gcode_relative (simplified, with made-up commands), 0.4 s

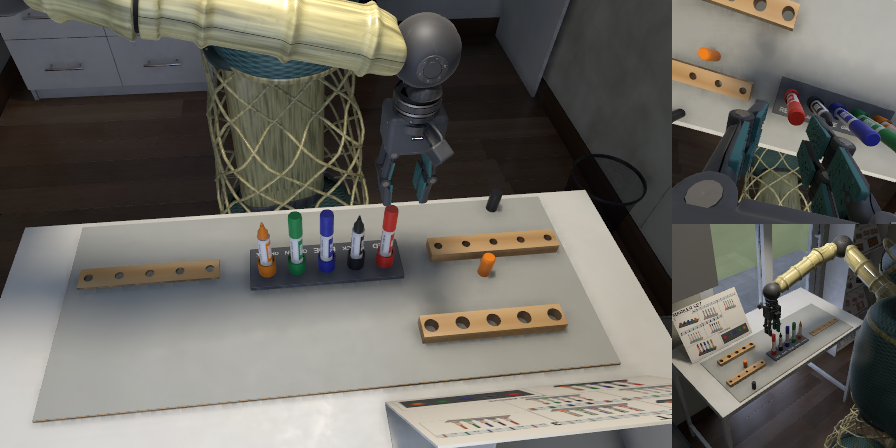R 658 26 203, 0 1 -100, -20 -98 -1, 43. Camera 1170 -268 781, -61 22 -76, 32 95 2

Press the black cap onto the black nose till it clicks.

G91 G1 X-16.9 Y65.8 Z-20.6
